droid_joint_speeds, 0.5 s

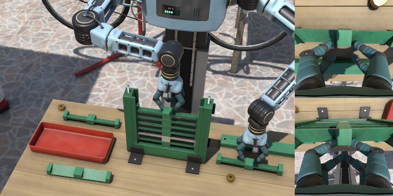R joints 84 17 -92 99 -97 88 -8, 412 7 1001, 0 0 -100, -1 -100 0, 25, tips 18 -21 130, 19 21 131, -19 5 125, -19 -6 125. L joints 61 63 -100 97 -113 56 -47, 414 320 797, 4 0 -100, -1 -100 0, 41, tips 18 28 131, 19 -29 131, -19 -27 131, -19 27 131. Torso joints 781. Base. Camera 1393 150 1987, -70 -16 -69, -21 98 -2

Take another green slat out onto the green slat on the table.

[0.21, 0.00, 0.21, 0.02, 0.24, 0.24, 0.01, 0.90, 0.000, 0.000, 0.000, 0.000, 0.000, 0.000, 0.000, 0.000, 0.000, 0.000, 0.000, 0.000, 0.35, 0.36, 0.26, 0.52, 0.27, 0.55, -0.04, 0.63, 0.002, 0.001, -0.001, 0.000, 0.000, 0.000, 0.000, -0.002, 0.000, 0.000, 0.002, 0.000, 0.000, 0.000, 0.000, 0.000]
